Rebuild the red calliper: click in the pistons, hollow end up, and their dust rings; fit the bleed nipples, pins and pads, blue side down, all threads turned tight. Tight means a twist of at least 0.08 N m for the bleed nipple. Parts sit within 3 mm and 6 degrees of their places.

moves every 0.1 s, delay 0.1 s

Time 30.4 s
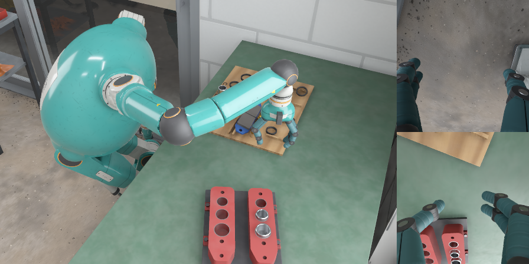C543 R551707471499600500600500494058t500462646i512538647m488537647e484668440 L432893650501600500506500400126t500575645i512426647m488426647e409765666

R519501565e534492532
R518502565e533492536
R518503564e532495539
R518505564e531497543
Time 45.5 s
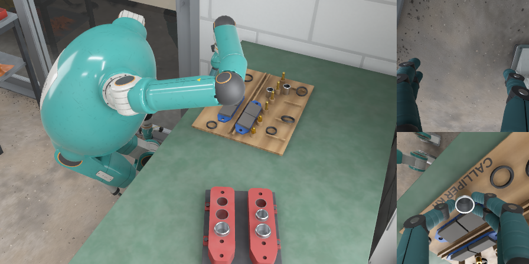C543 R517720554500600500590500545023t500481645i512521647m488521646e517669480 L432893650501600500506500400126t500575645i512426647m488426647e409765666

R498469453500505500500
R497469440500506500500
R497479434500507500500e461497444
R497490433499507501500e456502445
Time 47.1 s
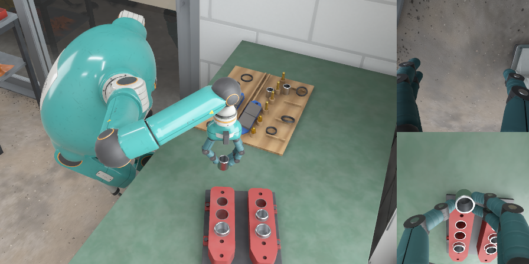C543 R512707446500600501600500506023t500481645i512521647m488521646e446673427 L432893650501600500506500400126t500575645i512426647m488426647e409765666

R498505436499507500500
R498506441499506500500e497503499
R499508455499505500500e499503499
R500510472499503500500
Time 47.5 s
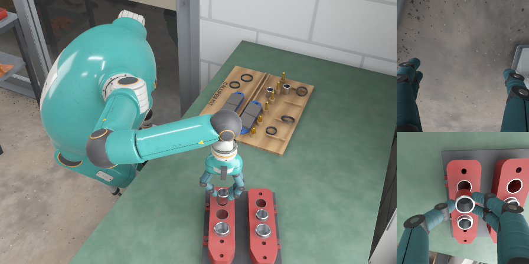C543 R510709419499600501600501496023t500481645i512521647m488521646e440673427 L432893650501600500506500400126t500575645i512426647m488426647e409765666

R501508487
hold
R501500500
hold
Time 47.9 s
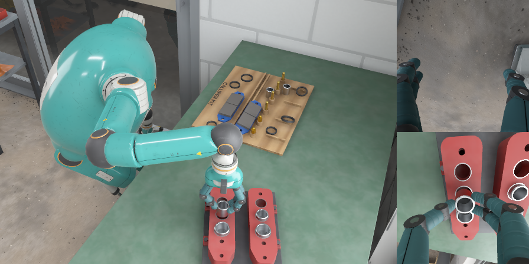C543 R510712414499600500600501494023t500481645i512521647m488521646e440674427 L432893650501600500506500400126t500575645i512426647m488426647e409765666

hold
R500501501500501499500
R499502501
R499503501
R500503500
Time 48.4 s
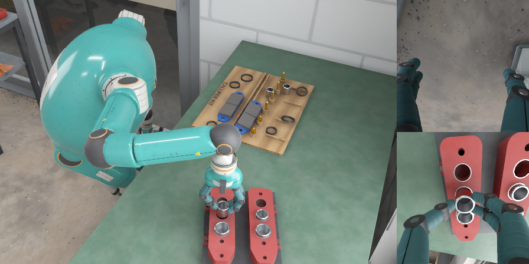C543 R510713414500600500600500494023t500481645i512521647m488521646e439674427 L432893650501600500506500400126t500575645i512426647m488426647e409765666

R500504500
R500505500
R500505500
R500505500
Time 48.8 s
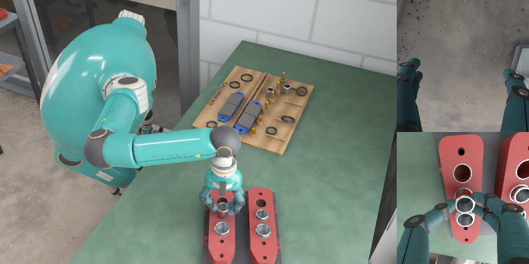C543 R510715414500600500600500493023t500481645i512521647m488521646e439674427 L432893650501600500506500400126t500575645i512426647m488426647e409765666

R500505500
R500505500
R499504500
R499504500
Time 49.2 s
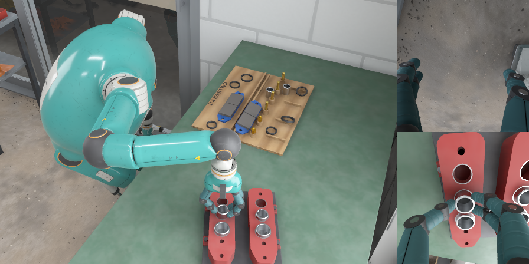C543 R510717414500600500600500493023t500481645i512521647m488521646e438674427 L432893650501600500506500400126t500575645i512426647m488426647e409765666

R500503500
hold
hold
hold
R500500500500498500500t500508497i500493498m500494498
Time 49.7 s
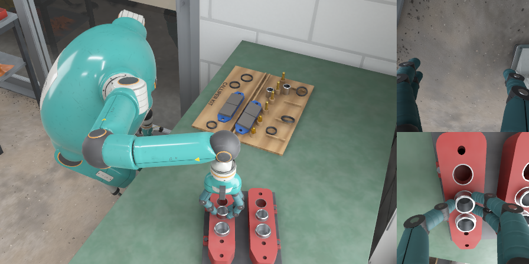C543 R510718414500600500600500493023t500481645i512521647m488521646e438674427 L432893650501600500506500400126t500575645i512426647m488426647e409765666

R500499500t500501500i500499500m500499500
R500497500t500499500i500501500m500501500
R500494500500501500500t500498500i500503500m500503500
R499490500t500497500i500504500m500504500
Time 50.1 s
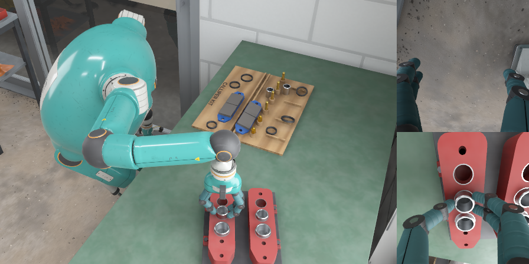C543 R510717414500600500600500495026t500479646i512523647m488522647e438674427 L432893650501600500506500400126t500575645i512426647m488426647e409765666

R497488501499501500500t500494500i500504500m500505500
R492492501i500502500m500502500
R487498501m500501500
R488503501
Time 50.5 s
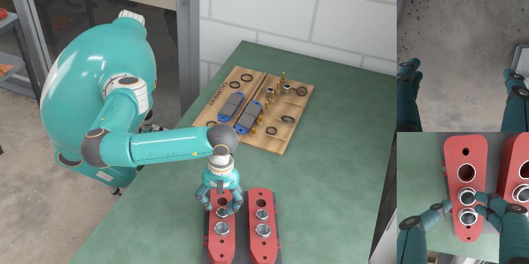C543 R508714415500600499600500494036t500473646i512526647m488526647e437673427 L432893650501600500506500400126t500575645i512426647m488426647e409765666

R493506501
R497510500
R499513500
R499514499
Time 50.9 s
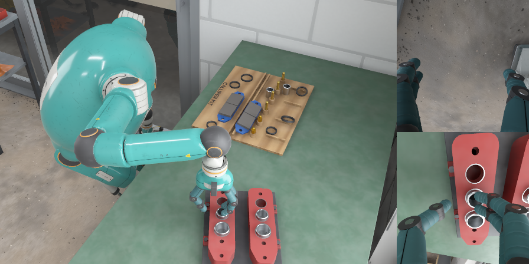C543 R505716415501600499600499494036t500473646i512526646m488526646e433673427 L432893650501600500506500400126t500575645i512426647m488426647e409765666

R499516499
R499516499m500502502
Ri500503502
Ri500503503
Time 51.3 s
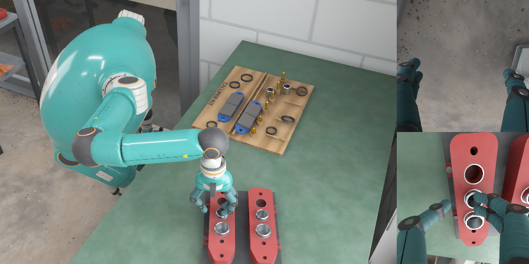C543 R505717415504600499600496493035t500473646i512524645m488525645e432674428 L432894650501600500506499400126t500575645i512426647m488426647e409765666

Ri500504503m500503503
R498512499t500495500i500509503m500509503e504503499
R498500499t500494500i500512504m500511503e506502499
R499488500501499504500i500512504m500512503e509500499
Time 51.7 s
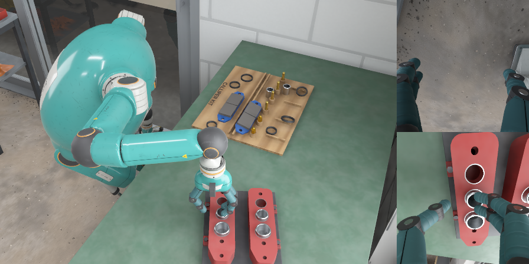C543 R505716415503600499600497494039t500470646i512527645m488527646e431674428 L432894650501600500506499400126t500575645i512426647m488426647e409765666

R503484504501497502500i500510502
R505486513500494501500i500500499m500500499
R511491528500486501500i500496498m500496499
R518494544500478501500m500496499
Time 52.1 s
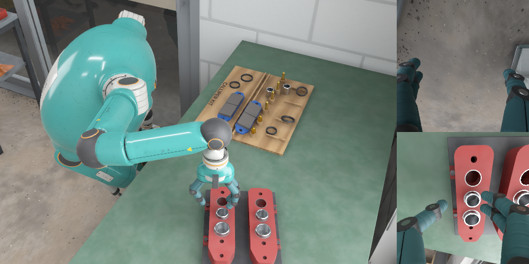C543 R506711419501600500600499500051t500467646i512535648m488535647e434674427 L432893650501600500506500400126t500575645i512426647m488426647e409765666

R523495555500472500500
R525495560500469500500
R525495562500468500500
R525496563500468500500
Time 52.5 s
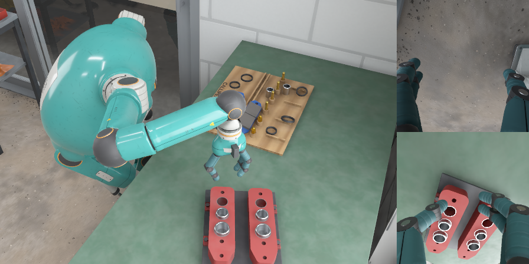C543 R516709442500600499591500542048t500467646i512533647m488532647e444673427 L432893650501600500506500400126t500575645i512426647m488426647e409765666

R525497563500468500500
R525497562501468500500
R525498562501469500500
R525499562500469500500e552496521
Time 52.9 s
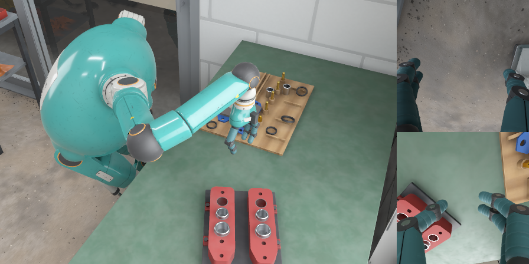C543 R527707469501600500561500579048t500467646i512533647m488532647e464672430 L432893650501600500506500400126t500575645i512426647m488426647e409765666

R525500563500468500500e551492527
R525500562500468500500
R524501562500469500500
R524502562501469500500
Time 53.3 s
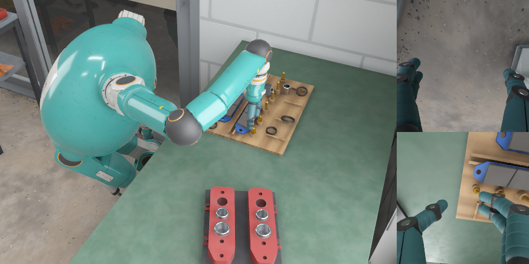C543 R538707496500600500518500598048t500467646i512533647m488532647e487670441 L432893650501600500506500400126t500575645i512426647m488426647e409765666

R525503562501468500500
R525504562500468499500e540500549
R525504562500468499500e536500553
R524504562500468499500e531501555
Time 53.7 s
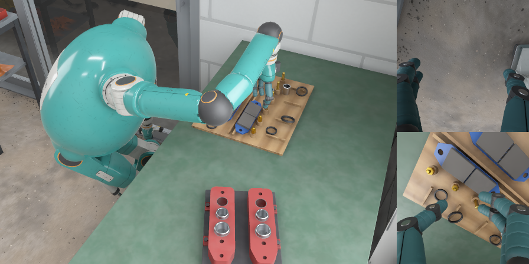C543 R549709522500600500471500596048t500467646i512533647m488532647e507670460 L432893650501600500506500400126t500575645i512426647m488426647e409765666

R523505560500469499500e526503556
R521506555500472500500e520503555
R516509541500479500500
R511512526500486499500
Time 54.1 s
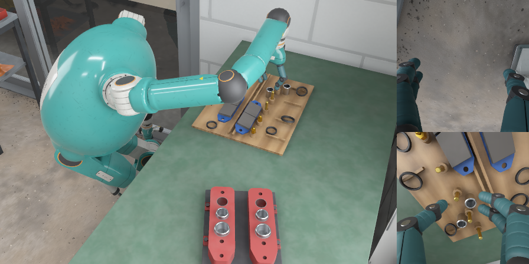C543 R559711547499600500434499575048t500467646i512533647m488532647e519671484 L432893650501600500506500400126t500575645i512426647m488426647e409765666

R505509512501493499500
hold
hold
hold
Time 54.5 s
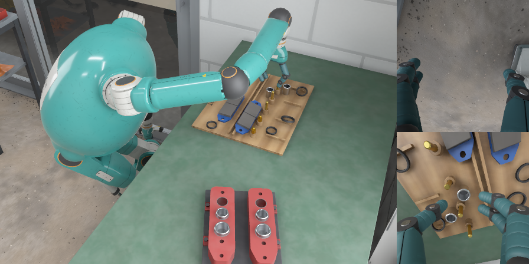C543 R561714552500600501427499568048t500467646i512533647m488532647e521673491 L432893650501600500506500400126t500575645i512426647m488426647e409765666

hold
hold
R501509501t500505500i500495500m500494500
R501519502499500500500
R500523501t500505500i500495500m500494500
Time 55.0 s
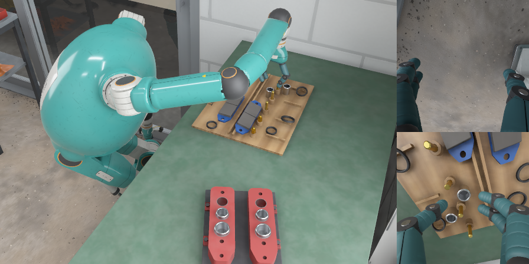C543 R561715552500600501427499569046t500468646i512532647m488531647e521674491 L432893650501600500506500400126t500575645i512426647m488426647e409765666

R500519501t500505500i500495500m500494500
R500514500t500505500i500495500m500494500
R500508500t500505500i500495500m500494500
R500504500t500505500i500495500m500494500
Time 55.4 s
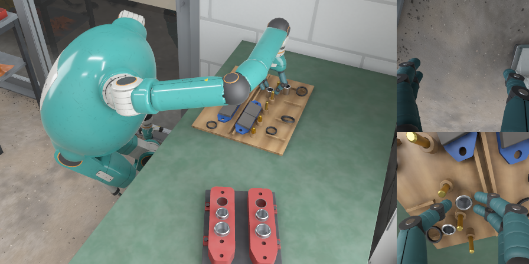C543 R561723552500600500427500569033t500475646i512525647m488523647e522678490 L432893650501600500506500400126t500575645i512426647m488426647e409765666

Rt500505500i500495500m500494500
Rt500505500i500495500m500494500
Rt500501500i500495500m500499500
Ri500495500
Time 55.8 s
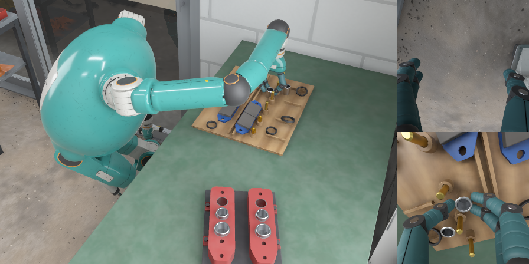C543 R561725552500600500427500569022t500479646i512520647m488518647e522678490 L432893650501600500506500400126t500575645i512426647m488426647e409765666

Rt500505498i500498499m500495498
Rt500511496i500495498m500490497
Rt500514495i500493497m500489496
Ri500492497
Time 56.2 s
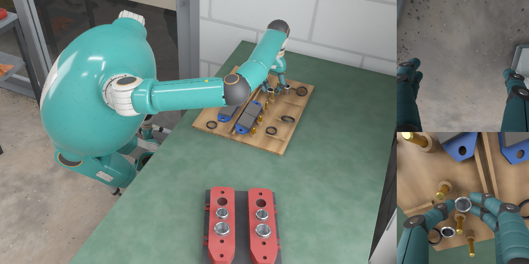C543 R561725552500600500427500568020t500480645i512518647m488517647e522678490 L432893650501600500506500400126t500575645i512426647m488426647e409765666

Rt500512496
R500499500
R500493500
R500485500
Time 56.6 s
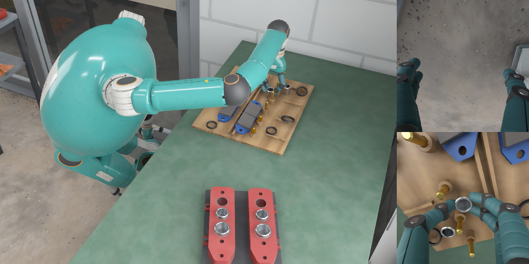C543 R561725552500600500427500569019t500481645i512517646m488517647e522678490 L432893650501600500506500400126t500575645i512426647m488426647e409765666

R500477500
R500472500e497482506
R500470500i500492497m500489496
R499472500t500514495i500491497m500488496
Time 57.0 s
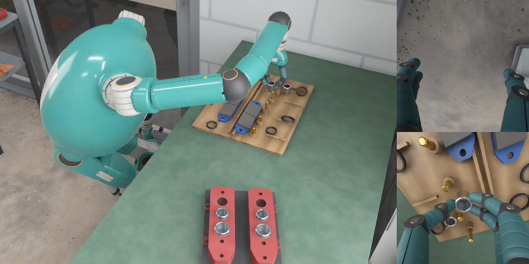C543 R561716552500600500427500568019t500481645i512517646m488517647e521674492 L432893650501600500506500400126t500575645i512426647m488426647e409765666

R499483498500501500500t500516494i500490496m500487495
R499493493500504500500i500489496m500486495
R496497478500512500500
R493497462500521500500
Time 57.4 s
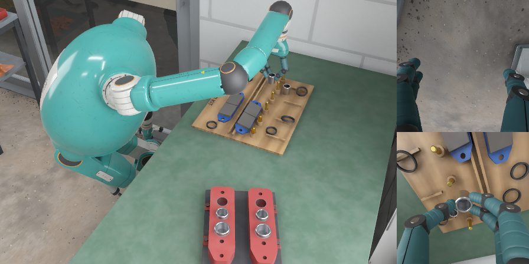C543 R561708551500600500429500570018t500481645i512517646m488517647e520670492 L432893650501600500506500400126t500575645i512426647m488426647e409765666

R491496446500529500500
R489495437500534500500e479496446
R488494433500536500500e473496445
R488495433500536500500e471498450
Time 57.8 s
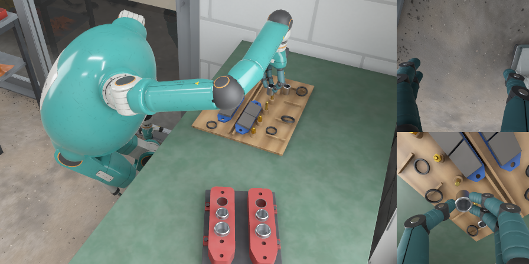C543 R557706530500600500462500592018t500481645i512517646m488517647e514669473 L432893650501600500506500400126t500575645i512426647m488426647e409765666

R488497434500536501500e469501454
R488497434500537501500e466499458
R489498433500537500500
R489499433500536500500
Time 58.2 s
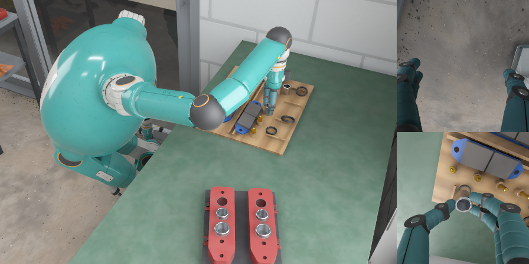C543 R551705501500600500515500599018t500481645i512517646m488517647e500669453 L432893650501600500506500400126t500575645i512426647m488426647e409765666

R488500434500536500500
R488501434500536500500
R488502433500536501500
R488503433500536501500
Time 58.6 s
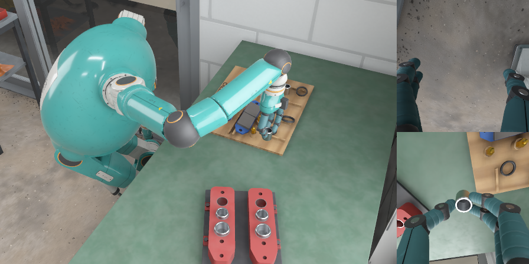C543 R546705472500600500564500577018t500481645i512517646m488517647e484671439 L432893650501600500506500400126t500575645i512426647m488426647e409765666

R488504434499536500500
R488505434499536500500
R489506436500535500500
R490508441500532500500
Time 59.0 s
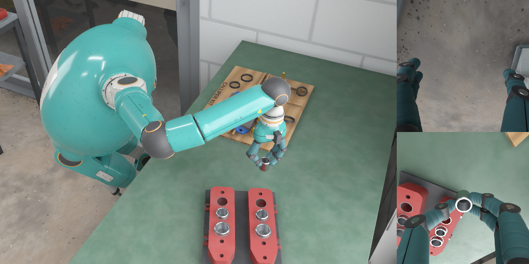C543 R540706444499600500595501532018t500481645i512517646m488517647e472672432 L432893650501600500506500400126t500575645i512426647m488426647e409765666

R492511455499524500500
R494513471499515500500
R498509487499507500500
R499503496
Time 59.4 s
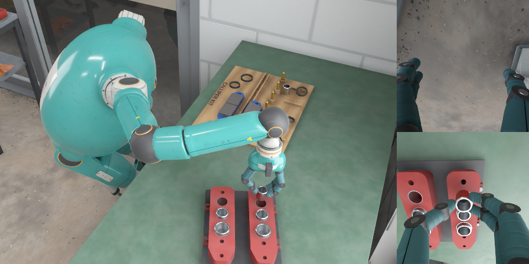C543 R537711424499600500600501496018t500481645i512517646m488517647e466673430 L432893650501600500506500400126t500575645i512426647m488426647e409765666

hold
R500500501
hold
R501502501500500499500
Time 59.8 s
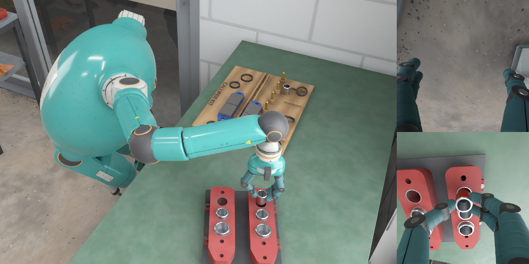C543 R536712423499600500600501494018t500481645i512517646m488517647e466673430 L432893650501600500506500400126t500575645i512426647m488426647e409765666

R501503501
R500504500
R500504500
R500504500
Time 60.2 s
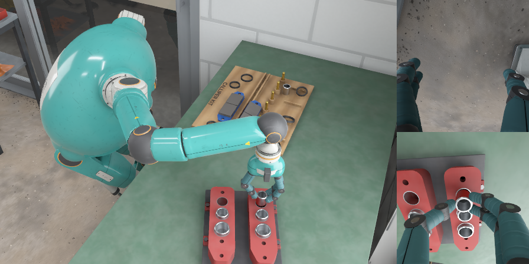C543 R537713423500600500600500494018t500481645i512517646m488517647e465673430 L432893650501600500506500400126t500575645i512426647m488426647e409765666

R500505500
R500505500
R500505501
R500505501
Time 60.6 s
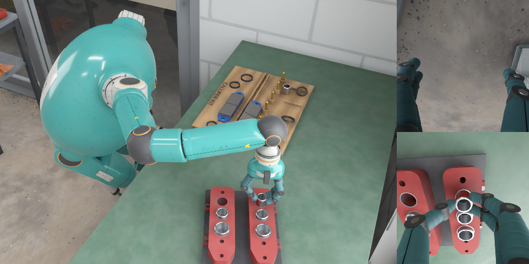C543 R537715423500600500600500494018t500481645i512517646m488517647e465673430 L432893650501600500506500400126t500575645i512426647m488426647e409765666

R500505500
R500505500
R500505500
hold
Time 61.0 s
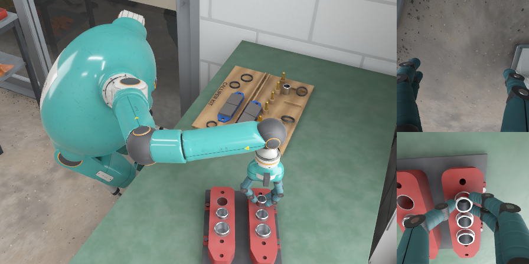C543 R537718423500600500600500494018t500481645i512517646m488517647e464674429 L432893650501600500506500400126t500575645i512426647m488426647e409765666

hold
hold
R500500500500499500500t500508497i500494498m500493498
R500500500500498500500t500499500i500499500m500499500
R500497500500499500500t500498500i500502500m500501500
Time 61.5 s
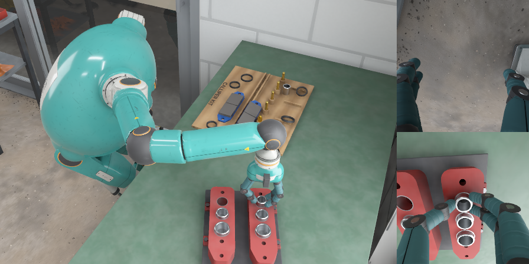C543 R537718423500600500600500495019t500481645i512517646m488517647e464674429 L432893650501600500506500400126t500575645i512426647m488426647e409765666

R500494500500501500500t500498500i500503500m500503500
R499490500500502500500t500497500i500504500m500504500
R496487500t500496500i500505500m500507500
R491490501
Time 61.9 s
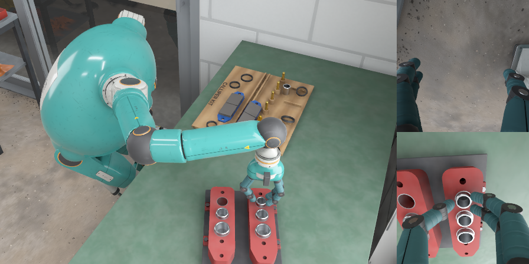C543 R537716423500600500600500494025t500478646i512520646m488520647e464673429 L432893650501600500506500400126t500575645i512426647m488426647e409765666

R485497501m500503499
R486503501
R492507500
R497511500
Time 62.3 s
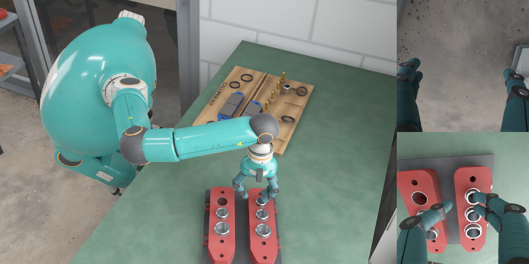C543 R532714424500600500600500494032t500475646i512524647m488524647e459673429 L432893650501600500506500400126t500575645i512426647m488426647e409765666

R499514500
R499514500
R499516500m500501501
R499516500i500502502m500501502
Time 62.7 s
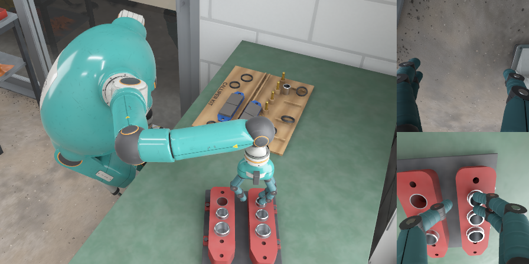C543 R531716424502600499600498493032t500474646i512523645m488523645e457673428 L432893650501600500506500400126t500575645i512426647m488426647e409765666

Rm500502503
Ri500503503
hold
R499512500501499504500t500495500i500509504m500508504
